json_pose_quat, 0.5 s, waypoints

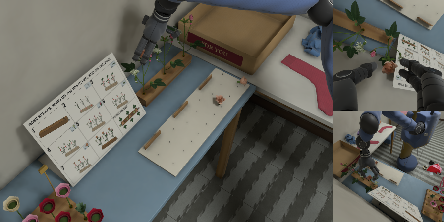R 462 -1025 275, 32 -18 -93, 60 79 6, 57, tips 0 -41 176, 15 39 178, -15 39 178. Base. Camera 730 -60 1183, -22 -58 -78, -94 35 0
{"arm": {"position": [0.462, -1.025, 0.275], "rotation": [0.184, 0.319, 0.929, -0.033], "gripper": 0.057, "thumb": [0.000, -0.041, 0.176], "index": [0.015, 0.039, 0.178], "middle": [-0.015, 0.039, 0.178]}, "base": [0.000, 0.000, 0.000]}

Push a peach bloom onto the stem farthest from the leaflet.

{"arm": {"position": [0.424, -1.011, 0.285], "gripper": 0.058}}
